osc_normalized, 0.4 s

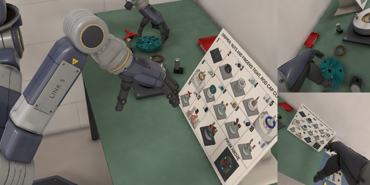R 375 -380 327, 0 0 -100, 100 0 0, 96, tips 15 -12 123, 21 106 124, 4 106 125, -13 107 122, -28 104 102. L 613 313 51, -8 5 -100, -85 52 9, 94, tips 15 8 124, 23 -101 125, 6 -101 125, -10 -40 66, -21 -39 59. Base. Camera 199 -973 865, 20 74 -64, 96 -28 -2

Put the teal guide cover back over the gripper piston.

[0.000, 0.000, 0.000, 0.000, 0.000, 0.000, -1.00, 0.000, 0.000, 0.000, 0.000, 0.000, 0.000, 0.000, 0.000, 0.000, 0.000, 0.000, 0.000, 0.000, 0.000, 0.000, -0.006, -0.006, -0.112, 0.000, 0.000, -0.028, -0.95, 0.000, 0.000, 0.000, 0.000, 0.000, 0.000, 0.000, 0.000, 0.000, 0.000, 0.000, 0.000, 0.000, 0.000, 0.000, 0.000, 0.000, 0.000]
